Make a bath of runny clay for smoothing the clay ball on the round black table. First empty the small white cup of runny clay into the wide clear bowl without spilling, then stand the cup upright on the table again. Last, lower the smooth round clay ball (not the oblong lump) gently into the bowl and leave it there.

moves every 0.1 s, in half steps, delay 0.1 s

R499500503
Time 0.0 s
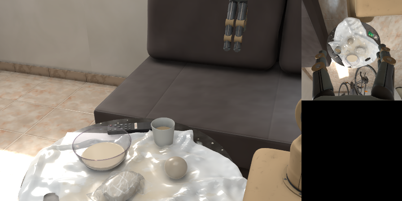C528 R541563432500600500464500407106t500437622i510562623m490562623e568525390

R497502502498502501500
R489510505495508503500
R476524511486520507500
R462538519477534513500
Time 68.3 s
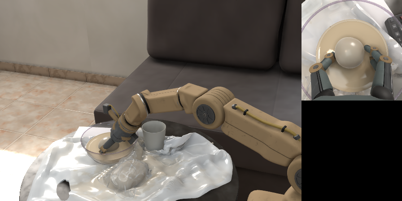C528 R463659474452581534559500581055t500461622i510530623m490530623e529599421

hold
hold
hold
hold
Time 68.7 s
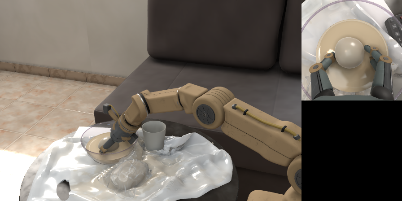C528 R463659474452581534559500581055t500461622i510530623m490530623e529599421

hold
hold
hold
hold
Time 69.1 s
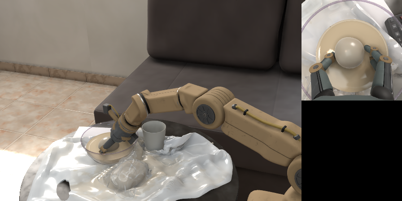C528 R463659474452581534559500581055t500461622i510530623m490530623e529599421

hold
hold
hold
hold
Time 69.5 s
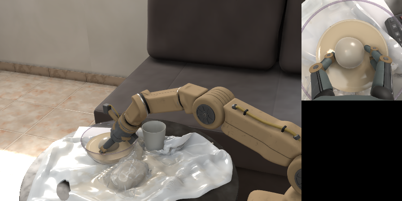C528 R463659474452581534559500581055t500461622i510530623m490530623e529599421

hold
hold
hold
hold
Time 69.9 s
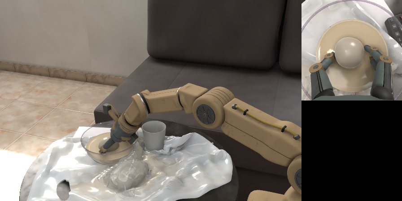C528 R463659474452581534559500581055t500461622i510530623m490530623e529599421

hold
hold
hold
hold
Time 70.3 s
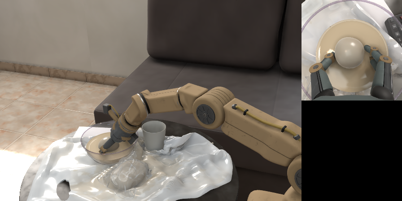C528 R463659474452581534559500581055t500461622i510530623m490530623e529599421

hold
hold
hold
hold
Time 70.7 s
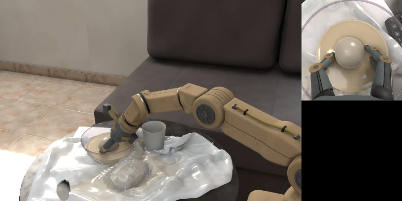C528 R463659474452581534559500581055t500461622i510530623m490530623e529599421

hold
hold
hold
hold
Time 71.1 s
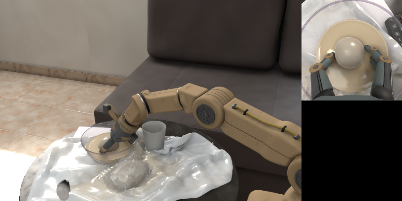C528 R463659474452581534559500581055t500461622i510530623m490530623e529599421

hold
hold
hold
hold
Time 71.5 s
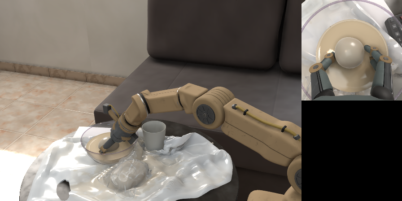C528 R463659474452581534559500581055t500461622i510530623m490530623e529599421

hold
hold
hold
hold
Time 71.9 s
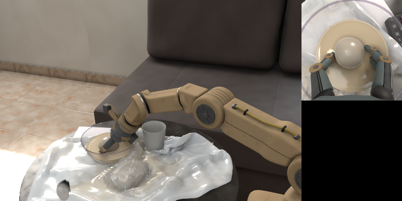C528 R463659474452581534559500581055t500461622i510530623m490530623e529599421

hold
hold
Rt500505500i500499500m500499500
Rt500497500i500509500m500509501
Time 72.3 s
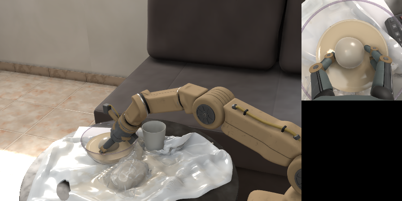C528 R463659474452581534559500581055t500461622i510530623m490530623e529599421

Rt500493500i500515500m500515500
Rt500492500i500515499m500514500
Ri500509500
Rt500498500
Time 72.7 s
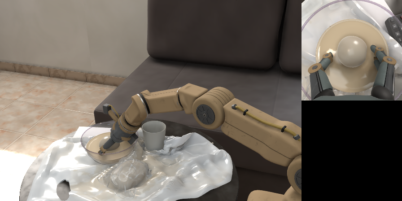C528 R463659474452581534559500581077t500454622i510545623m490544623e529599421

Ri500501500
hold
hold
hold
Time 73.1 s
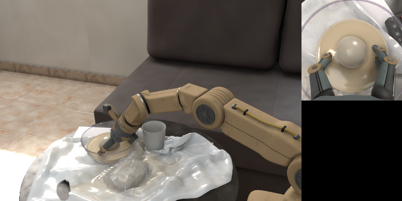C528 R463659474452581534559500581078t500454622i510546623m490546623e529599421

hold
hold
hold
R501498502
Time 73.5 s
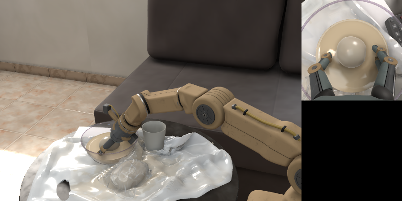C528 R463659474452581534559500581078t500454622i510546623m490546623e529599421

R503492501
R502482499
R503468498502500499500
R507448496
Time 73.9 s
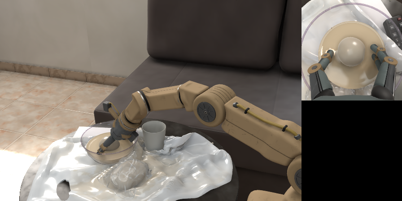C528 R464655474452581535559500581078t500454622i510546623m490546623e530596420

R510432493500496500500
R518428488499486498500
R524436482497476495500
R530452477496470493500
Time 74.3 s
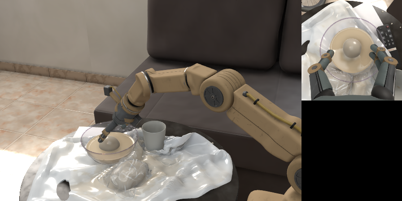C528 R467641471450582530550499586078t500454622i510546623m490546623e534585418

R534468475496466491500
R537482473497466492500
R537492473497466492500
R536498471496466491500
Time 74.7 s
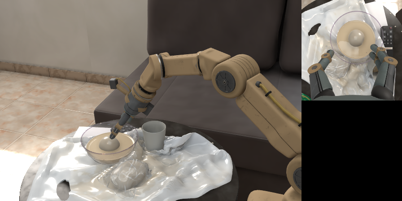C528 R475636464450585515527499596078t500454622i510546623m490546623e540578418

R536502471496466491500
R540504470499466491500
R543504466499466491500
R546504461499470491500
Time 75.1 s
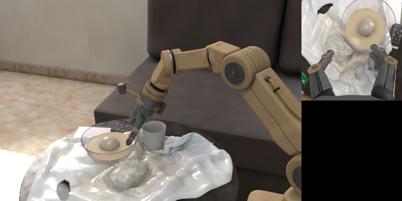C528 R483636457453588502502499600078t500454622i510546623m490546623e544573417

R549506462500476493500
R536506471499486496500
R522504483
R510502493499498498500
